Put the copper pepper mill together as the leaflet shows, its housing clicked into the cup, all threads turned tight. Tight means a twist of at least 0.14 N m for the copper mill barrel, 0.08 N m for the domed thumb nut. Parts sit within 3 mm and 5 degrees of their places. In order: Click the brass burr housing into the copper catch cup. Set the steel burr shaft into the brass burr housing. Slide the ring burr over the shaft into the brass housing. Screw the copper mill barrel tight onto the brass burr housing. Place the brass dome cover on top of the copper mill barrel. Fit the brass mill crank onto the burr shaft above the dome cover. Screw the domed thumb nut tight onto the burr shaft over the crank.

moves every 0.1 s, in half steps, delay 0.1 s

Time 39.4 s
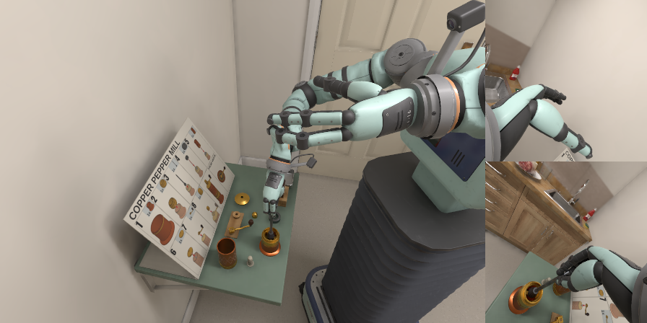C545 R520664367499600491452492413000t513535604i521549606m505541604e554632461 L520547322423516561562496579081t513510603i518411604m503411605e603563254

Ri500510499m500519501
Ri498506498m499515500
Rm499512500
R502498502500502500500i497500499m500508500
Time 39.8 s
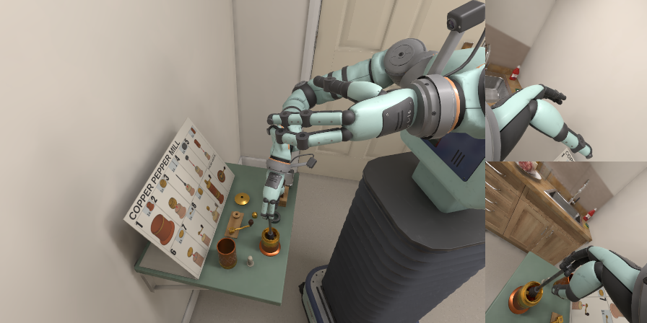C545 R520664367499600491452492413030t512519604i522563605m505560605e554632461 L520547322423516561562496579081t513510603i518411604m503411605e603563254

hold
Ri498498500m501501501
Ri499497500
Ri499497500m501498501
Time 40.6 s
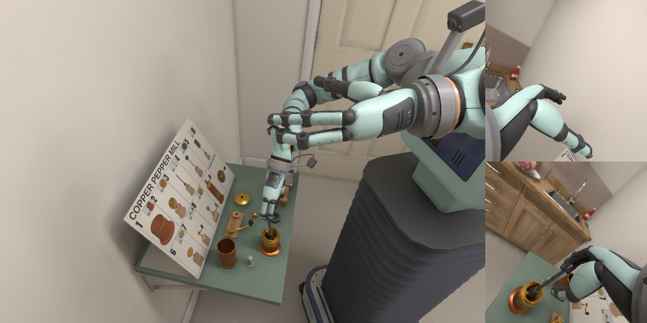C545 R520664367499600491451492413032t512518604i520561605m505564605e554632461 L520547322423516561562496579081t513510603i518411604m503411605e603563254

R509498511m500497500
R511500515
R511500515i499501500
R511500513
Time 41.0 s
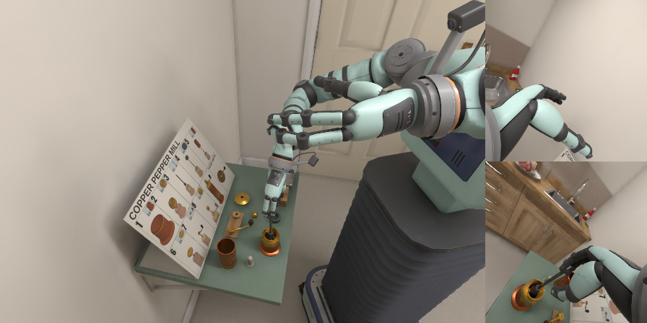C545 R521663369499600491451492413029t512518604i520558605m505561605e555632463 L520547322423516561562496579081t513510603i518411604m503411605e603563254

R509500509
R504500506i500502500
R504500504i500503501m501498501
hold
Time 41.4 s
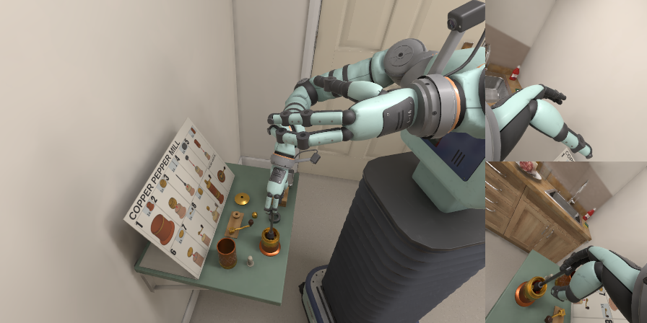C545 R523663371499600491451492413029t512518604i520559605m505561605e556632465 L520547322423516561562496579081t513510603i518411604m503411605e603563254

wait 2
Ri499500500m500502500
Rm500503501
Rm501503501
Rm501503501
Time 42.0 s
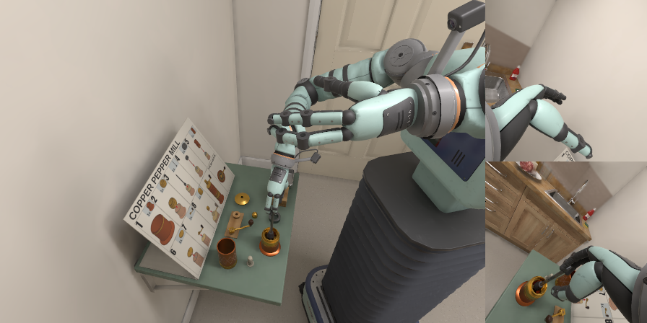C545 R523663371499600491451492413031t512518604i520560606m505563606e556632465 L520547322423516561562496579081t513510603i518411604m503411605e603563254

Rm501503501
Rm501503501
Rm501503500
hold
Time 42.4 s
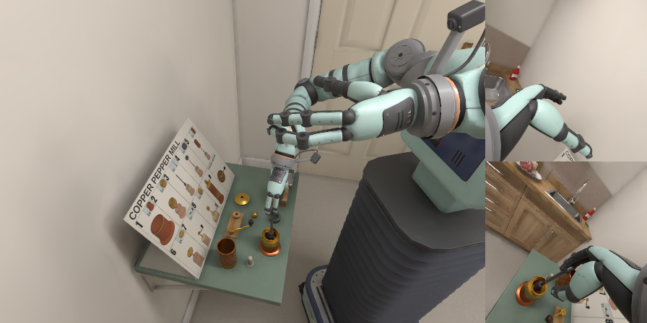C545 R523664371499600491451492413033t512518604i519560606m506566608e556632465 L520547322423516561562496579081t513510603i518411604m503411605e603563254

Rm499501499
Rm499501499
Rm499502499
Rm499502500
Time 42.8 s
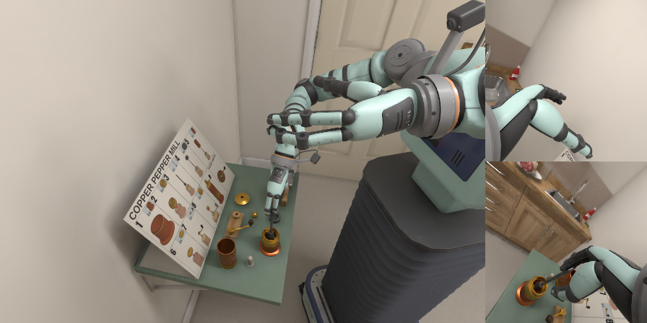C545 R523664371499600491451492413033t512518604i519560606m505568607e556632465 L520547322423516561562496579081t513510603i518411604m503411605e603563254

Rm499503500
Li499500500m500506500
Rm499502500 Li498500500m500528495
Rm499502500 Li496500500m501547477
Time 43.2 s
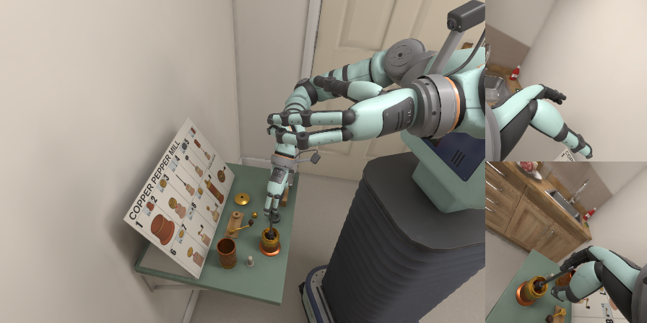C545 R523664371499600491451492413035t512518604i519560606m504571607e556632465 L520547322423516561562496579081t513510603i518411604m503411605e603563254

Li496500500m502545463
Rm500502500 Lm502527465
hold
Rm500502499
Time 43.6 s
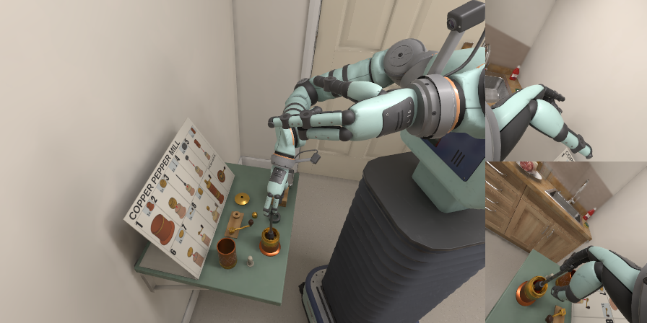C545 R523664371499600491451492413036t512518604i519560606m503573607e556632465 L520547322423516561562496579061t513510603i514412604m505461573e603563254

Lm500501495
Rm500502500
Rm500503500 L502504506504502498500m500500497
Rm500503500 L499518516509508493500
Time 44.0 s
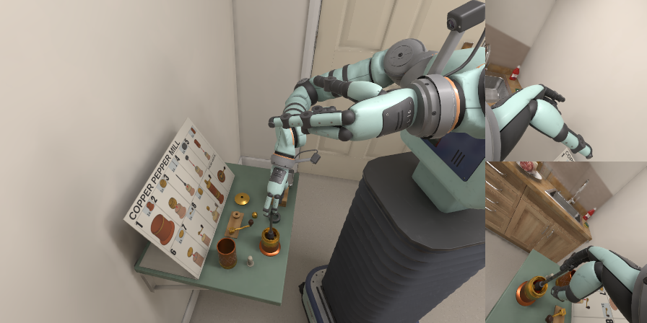C545 R523664371499600491451492413037t512518604i519560606m503575606e556632465 L520547322423516561562496579060t513511603i513412604m505464563e603563254

L496536530521516484500e488514501
Rm500502499 L498554546532522475500e484520501
Rm500502499 L501570562545526466500e476530502
Rm500502500 L510582575561532457500e472542502
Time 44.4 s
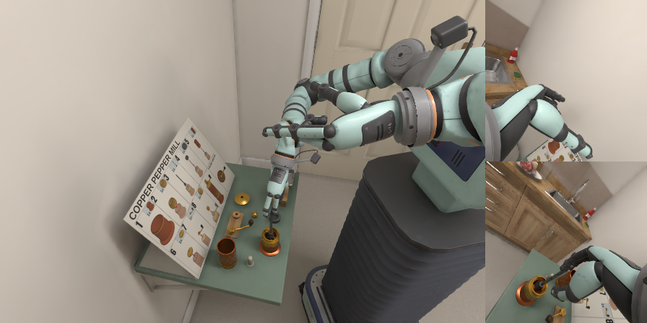C545 R523664371499600491451492413038t512518604i519560606m503577606e556632465 L519553327429514569567482572060t513511603i513412604m505464562e601566254

Rm500503500 L521586585576534446500e474550500
L533584590589532433500e472560502
L543574589600530420500e472570504
Re502506498 L549558584613526405500e474582506
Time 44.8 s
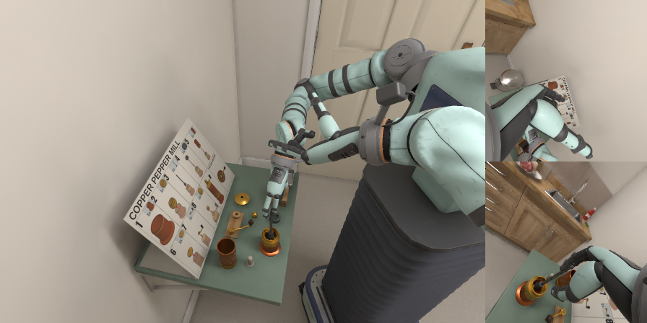C545 R523664371499600491451492413040t512518604i519560606m503580605e556632465 L524573347452492587558423525060t513511603i513412604m505464562e595577255

L548538572622522392500e479592510
L538524553627516380500e487600511
L520512530632510369500e497602510
L500512506635506361500
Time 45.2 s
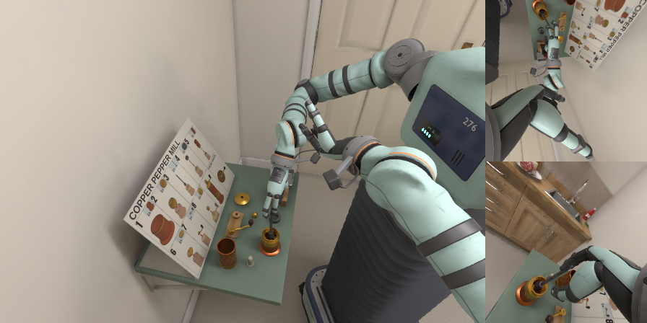C545 R523664371499600491451492413040t512518604i519560606m503581605e556632465 L532582362442459570484421441060t513511603i513412604m505464562e591596256

L481522483635502357500
L465540465633498357500
L456568453631494359500e534610529
L456598447626488364500e543604533
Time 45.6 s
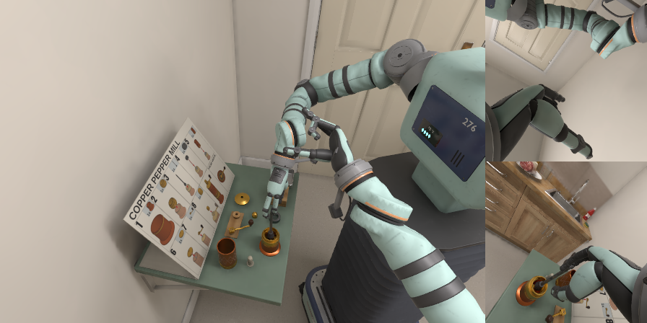C545 R523664371499600491451492413040t512518604i519560606m503581605e556633465 L527589358409490539461545420060t513511603i513412604m505464562e594619260

L466620449620484370500e549598534
L480636455611480379500e553588536
L499642466598476390500e553574536
L516640477584474399500e551562534
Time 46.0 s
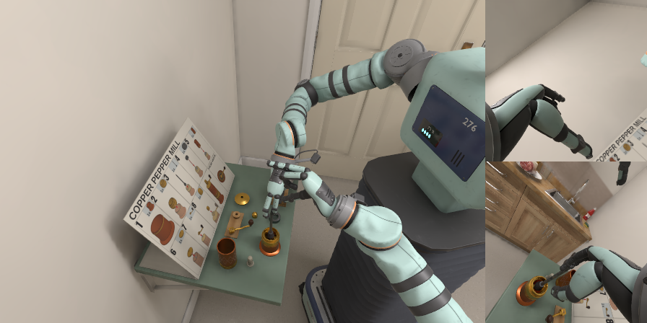C545 R523664371499600491451492413040t512518604i519560606m503581605e556633465 L519616347422543546544589491060t513511603i513412604m505464562e604640267

L529628488573474410500e547552532
L538610495558476423500e540542529
L540588501545480438500e534532525
L534566503532484453500e526524520
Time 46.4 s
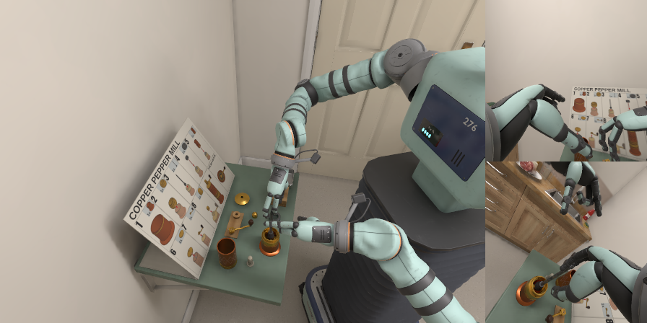C545 R523664371499600491451492413040t512518604i519560606m503581605e556633465 L525645344448557564586531541060t513511603i513412604m505464562e615651273

L526542504522488468500e517514513
L516522503511494483500e509506507
Le502502502
L502498500500500498500
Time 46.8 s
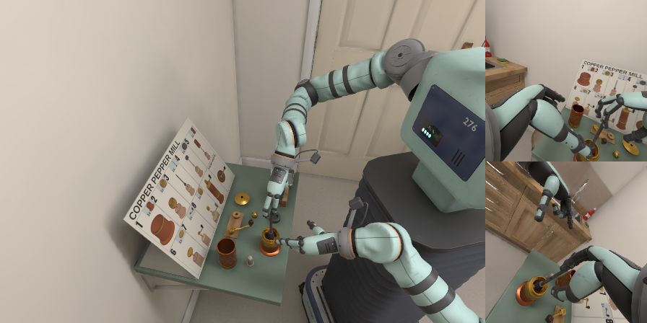C545 R523664371499600491451492413040t512518604i519560606m503581605e556632465 L531655345457557570586501552060t513511603i513412604m505464562e620655276

hold
hold
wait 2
L504496500
L504494500
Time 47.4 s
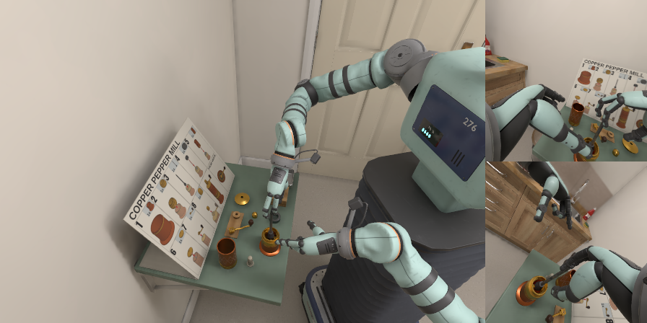C545 R523664371499600491451492413040t512518604i519560606m503581605e556633465 L531656345458557570586500552060t513511603i513412604m505464562e620655276

hold
hold
R502494500t500497500i501503500m501496500 L502496502i500501500
R502478500t500488500i501513500m502492500 L503484512t500494501i500506501
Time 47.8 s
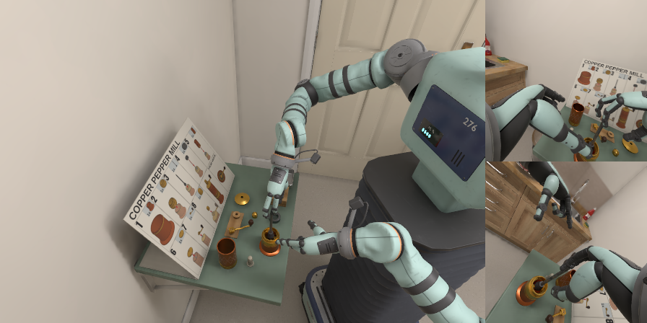C545 R523664371499600491451492413040t512518604i519560606m503581605e556633465 L531655345458557570586500552060t513511603i513412604m505464562e620655276

R502460502t500483500i501518500m502498500 L502472524t500489501i500511501
R497456510498502498500t500483500i500517500m501503500 L499470542t500488501i500510500
R492464521494506494500 L499474560t500494500
R488478529487512487500 L500484578t500495500i500500499e461518567
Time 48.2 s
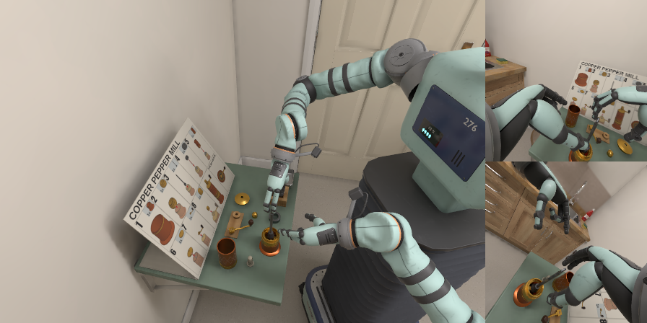C545 R522657372500600491451492413060t512504605i520576606m505577605e554629466 L531651350458557570586500552045t513501605i513424606m505464562e616657281

R487494535480518481500 L499492590t500494500i500503500e462518575
R487502533478522480500 L499502592t501481499i501516499m500500498e470516577
R486506529478522480500 L501514584t500496500i500504500m501500500e479512570
R488508525478522480500 L499530568t500503500i500496500e490508549
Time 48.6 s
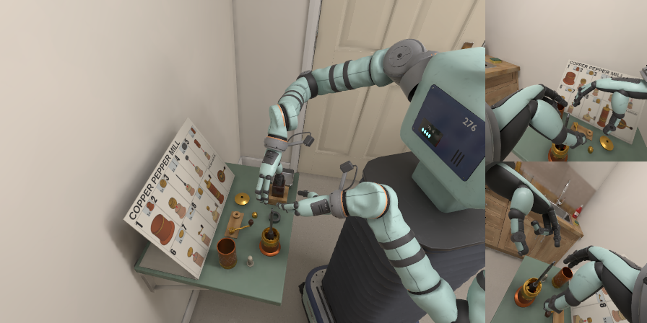C545 R520655379510597477439488422070t512498604i520580606m505581605e559629473 L531650369458557570585500552034t513493605i513429606m505463562e608661297

R490508523478522480500 L500548552i499490500m500500501e500506530
R492508521478522480500 L503568534e511506511
R493510519478522480500 L504584520e516506499
R493510519478522480500 L503592512e516506497
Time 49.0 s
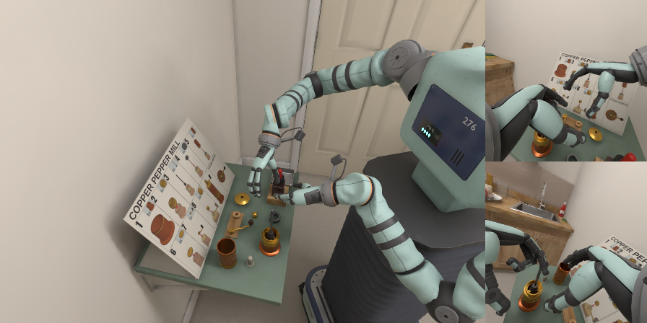C545 R517657384519589459425486435070t512498604i520580606m505581605e565632478 L530661381457557570585500552038t513495605i513426606m505464562e608663305

R492510521478522480500 L503592508e514506499
R492512523478522480500 L500584506e510506503
R492512523478522480500 L500574506e507504508
R492512523478522480500 L501562508
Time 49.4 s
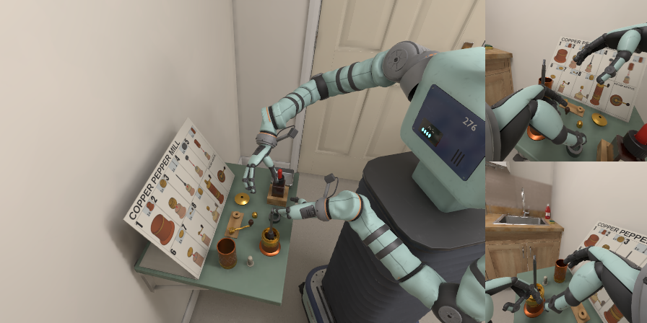C545 R515660388524577441413489451070t512498604i520580606m505581605e572637481 L530681384457557570585500552039t513496605i513425605m505463562e611664305

R492512525478520480500 L499550508
R490514527480520481500 L497538508
R488514527483520483500 L497526508498500500500
R493508517489512489500 L498514506
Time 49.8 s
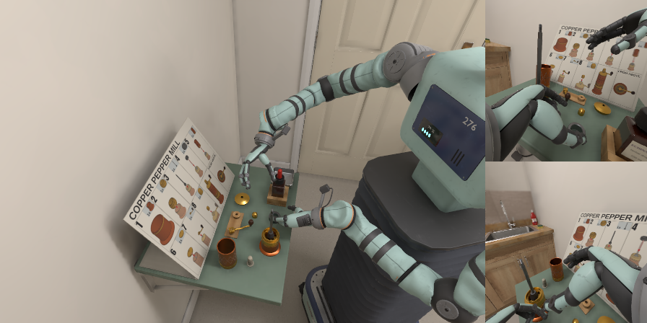C545 R512663393524562426406497467070t512498604i520580606m505581605e578640483 L529693386458557570586500552039t513496605i513425605m505463562e612665308

R500500504 L500502500
hold
hold
hold
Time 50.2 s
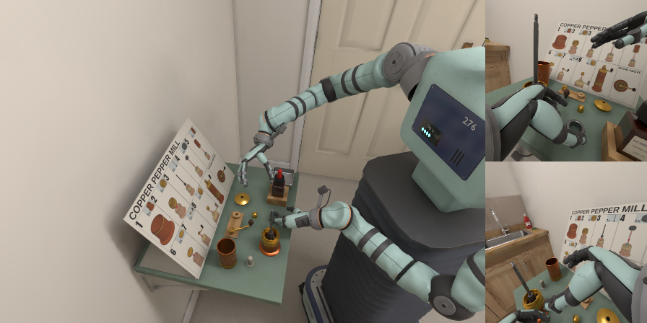C545 R511664396523557421404500472070t512498604i520580606m505581605e580641484 L529695387458558570586500552039t513496605i513425605m505463562e612665310

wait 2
R504498498
hold
R504496496
hold
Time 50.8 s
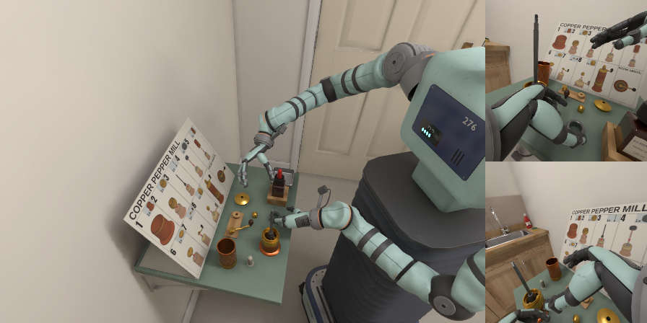C545 R511664396523557421404500472070t512498604i520580606m505581605e580641484 L529695387458558570586500552039t513496605i513425605m505463562e612665310

R502496498
L500504502
L496518506502500500500e491498509
L493530511e487496515
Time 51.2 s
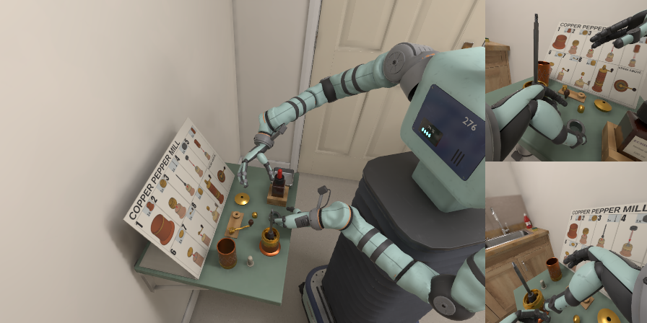C545 R511664395523557421404500472070t512498604i520580606m505581605e580641484 L529696387458558570586500552039t513496605i513425605m505463562e612665310

L491534515
L493530513
L497520508
L498512504
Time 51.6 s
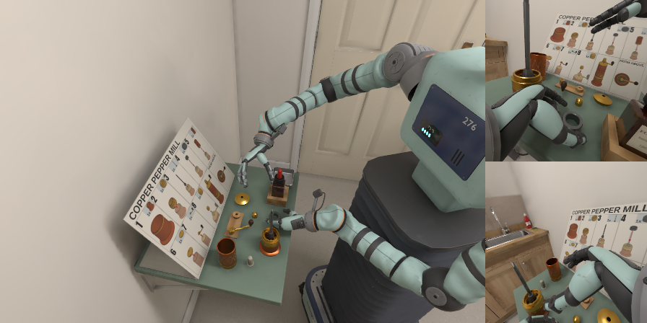C545 R511664395523557421404500472070t512498604i520580606m505581605e580641484 L527702390458557570586500552039t513496605i513425605m505463562e610664315

hold
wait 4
L502496498
hold
hold
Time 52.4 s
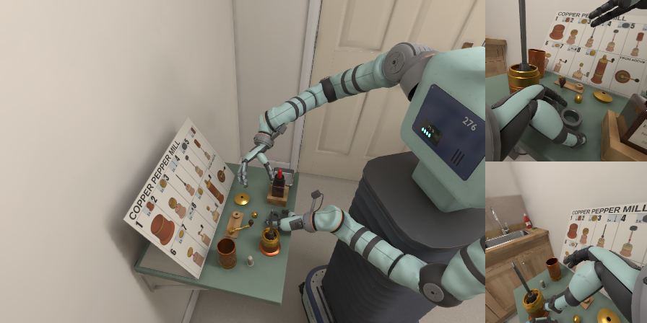C545 R511664395523557421404500472070t512498604i520580606m505581605e580641484 L526705391458557570586500552039t513496605i513425605m505463562e609664316

L502498498
hold
Lt500497500i500503500
Lt500495500i500505500
hold
Lt500496500i500505500
Lt500497500i500505500
Lt500497500i500505500
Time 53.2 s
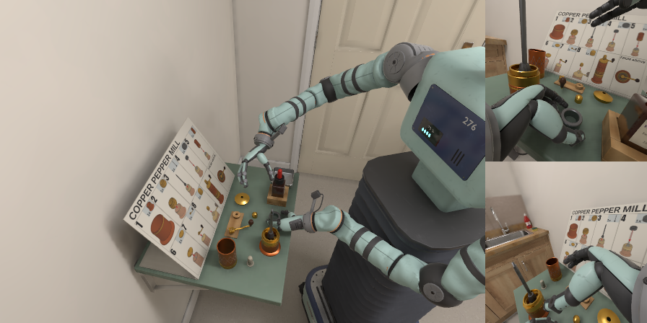C545 R511664395523557421404500472070t512498604i520580606m505581605e580641484 L526705391458557570586500552032t513492605i513430605m505463562e609664316

Lt500496500i500505500
Lt500496500i500505500
Lt500496500i500505500
Lt500496500i500505500
Lt500498500i500503500
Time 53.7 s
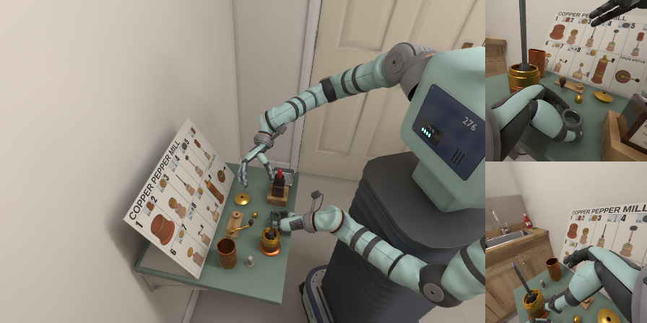C545 R511664395523557421404500472070t512498604i520580606m505581605e580641484 L526705391458557570586500552024t513487605i513437606m505464562e609664316

Lt500492499i501509498m500500499
Lt501486497i502514496m500500497
Lt501483497i502516496
Lt501482496i502516496m500500497
Lm500500497
hold
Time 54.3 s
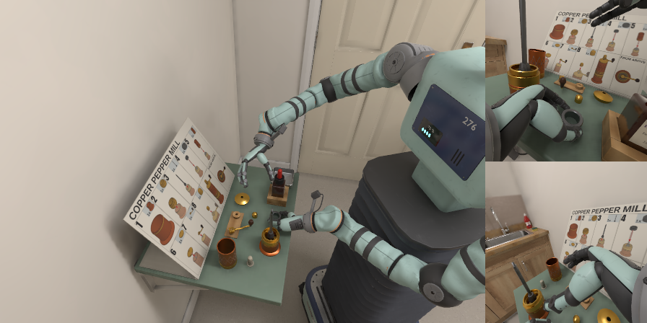C545 R511664395523557421404500472070t512498604i520580606m505581605e580641484 L526705391458557570586500552022t513486604i513439605m505463559e609664316

Lm500500497
hold
L502494498
L504478498m500500498
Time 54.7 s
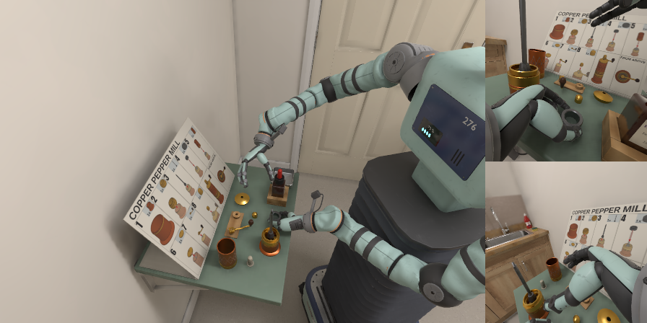C545 R511664395523557421404500472070t512498604i520580606m505581605e580641484 L526705391458557570586500552021t513485604i513439605m505463556e609664316

L506460498
L510440495500502500500e498498476
L513424493t502483497m500499498e496498470
L517410491500504500500e498498470
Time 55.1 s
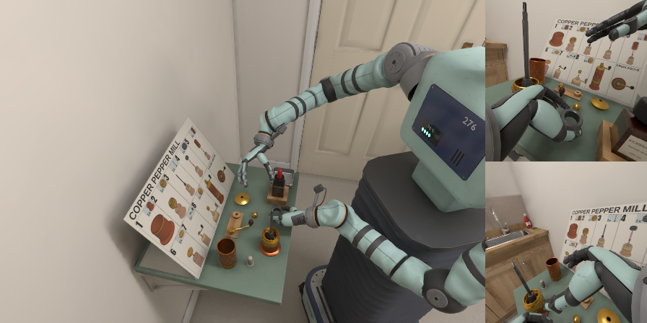C545 R511664395523557421404500472070t512498604i520580606m505581605e580641484 L527695390458558570586500551021t513485604i513439605m505463554e610664313

L521402488502506500500e498496470
L523398488502508500500e496494474
L523396488500508500500e493492483
L521396488500506500500e487492489
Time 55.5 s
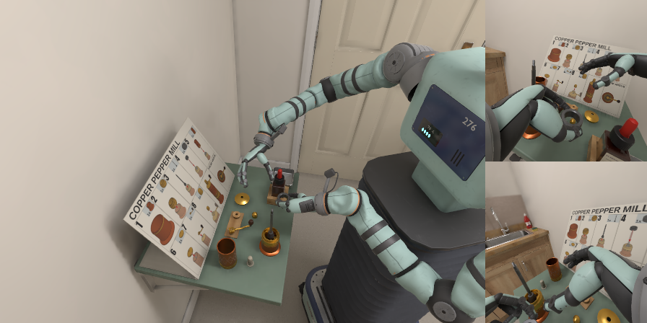C545 R511664395523557421404500472070t512498604i520580606m505581605e580641484 L532675388462558572588499547022t513485604i513439605m505462553e609663306

L521398488502506500500e483492493
L519406480502508500500e483492491
L512418471500508500500e485490485
L505438458e488488473
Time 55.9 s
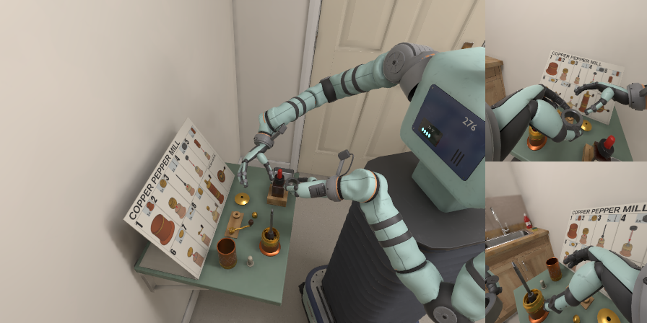C545 R511664395523557421404500472070t512498604i520580606m505581605e580641484 L536654385466558575591498542022t513485604i513439605m505462553e606662304

L498458444500504500500
L487476433502506500500
L476490430
L465496441500504500500
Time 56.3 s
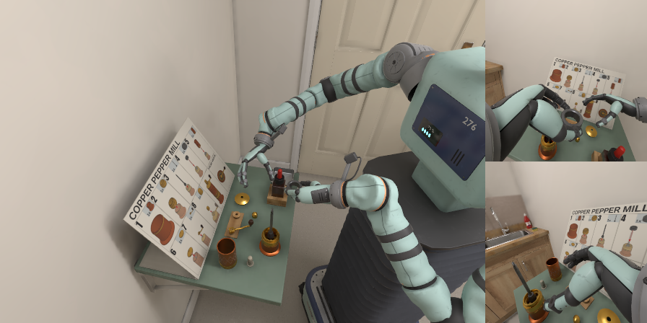C545 R511664395523557421404500472070t512498604i520580606m505581605e580641484 L534646372470557576592498538022t513485604i513439605m505462553e605658295

L457498457e481470457
L452498478500502502500e474474476
L453500494e473482494
L466512501500500500500
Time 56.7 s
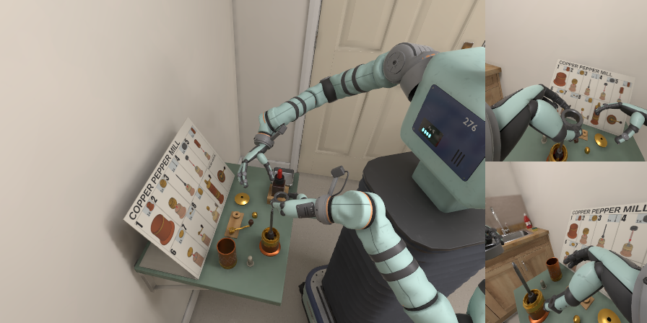C545 R511664395523557421404500472070t512498604i520580606m505581605e580641484 L524647365471557577593498536022t513485604i513439605m505462553e601653286

L482524499
L494542498
L502560498t503483496i501516496
L504574498
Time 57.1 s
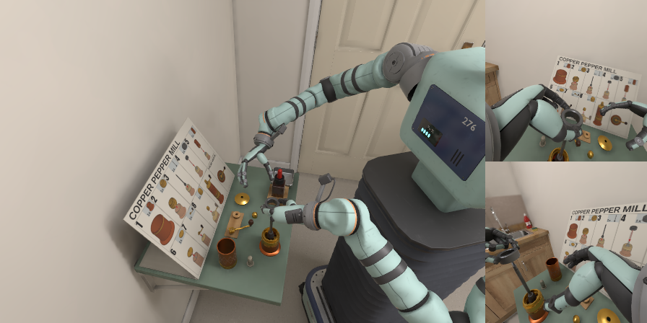C545 R511664395523557421404500472070t512498604i520580606m505581605e580641484 L519655365471557577593498536022t513485604i513439605m505462553e600653287

L504584498
L504582500e525514506
L502574500
L502562498
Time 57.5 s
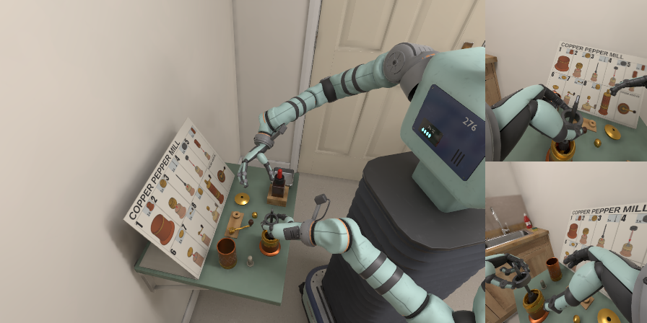C545 R511664395523557421404500472070t512498604i520580606m505581605e580641484 L519673365471557577593498536022t515485604i512439605m505462553e607657288

L504550498
L504536498t500483497
L504524500
L502510500
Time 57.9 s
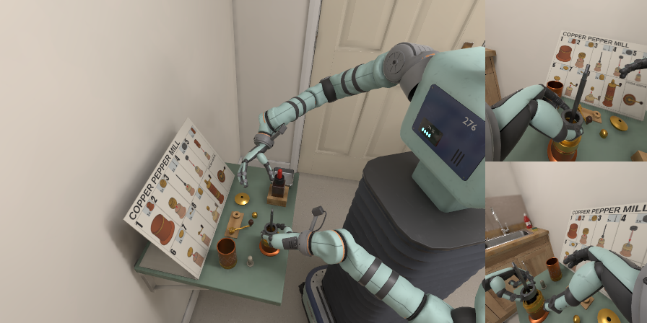C545 R511664395523557421404500472070t512498604i520580606m505581605e580641484 L519684365471557577593498536022t515485604i512439605m505462553e610659291

L502500498
hold
hold
hold
L504498500498500504500t499483496
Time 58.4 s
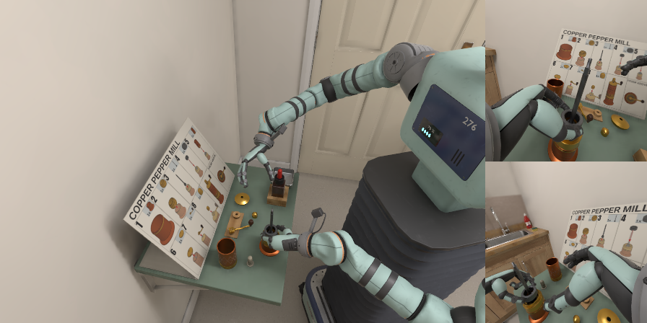C545 R511664395523557421404500472070t512498604i520580606m505581605e580641484 L519685365471557577593498536022t514485605i512439605m505462553e610659291

L504500500497502508500
L504502500
L502504500498500502500
L502504498
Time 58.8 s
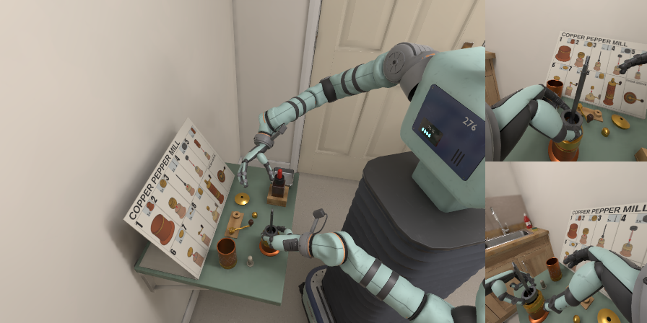C545 R511664395523557421404500472070t512498604i520580606m505581605e580641484 L520685365470558576593502536022t512485604i512439605m505462553e611660292

L502504498
L502504498
L502504498
hold
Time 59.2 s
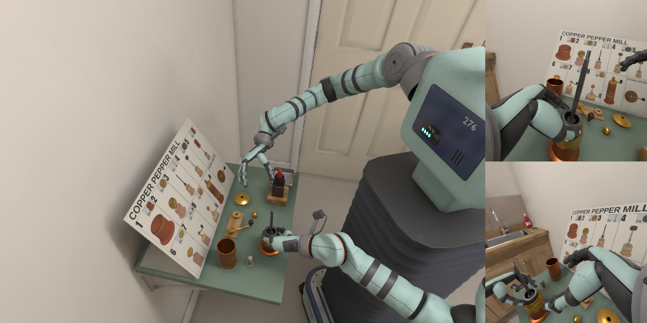C545 R511664395523557421404500472070t512498604i520580606m505581605e580641484 L519687365469558576593502536022t513485604i512439605m505462553e612661293

L504500498
hold
hold
hold
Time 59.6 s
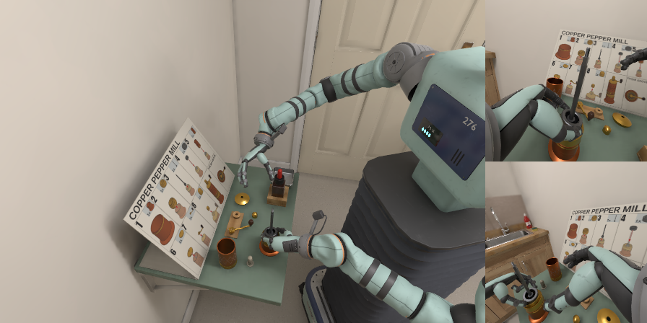C545 R511664395523557421404500472070t512498604i520580606m505581605e580641484 L520687365469558576593502536022t513485604i513439605m505462553e612661293

Lt500491499i501508499
Lt499500500i500501500
Lt500501500i500499500
Lt500502500i500499500
L502498498t500502500i500498500
Lt500503500i500498500
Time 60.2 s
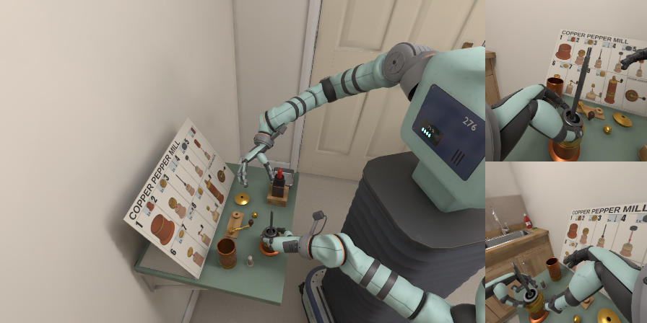C545 R511664395523557421404500472070t512498604i520580606m505581605e580641484 L520688365469558576593502536025t513487604i513437605m505462553e612661293

Lt500507500i500491500m500501504
Lt500508500i500490500m500500505
Lm500500505
Lm500500505
Lt500496500i500503500m500501506
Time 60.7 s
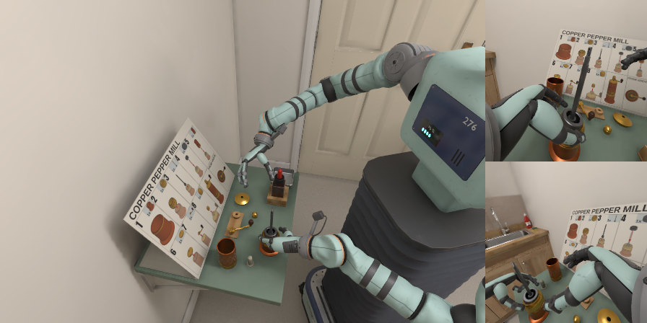C545 R511664395523557421404500472070t512498604i520580606m505581605e580641484 L520688365469558576593502536037t513495605i513427605m505463557e612661293

L502496500t500494500i500505500
L502494500t500495500
L502494500t500496500i500505500
L502496500t500496500i500505500
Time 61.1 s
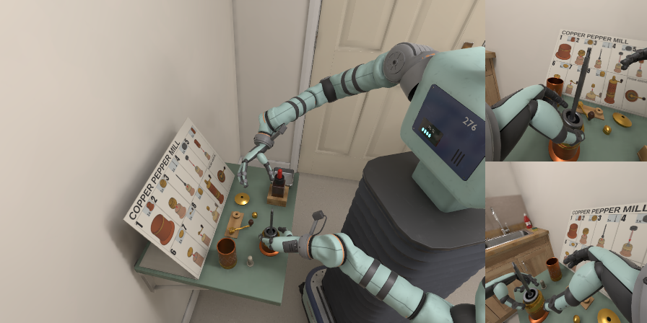C545 R511664395523557421404500472070t512498604i520580606m505581605e580641484 L519687365470558576593502536031t513491605i513431605m505464563e612661293

Li500505500
Lt500496500i500505500
Lt500496500i500505500
Lt500496500i500505500
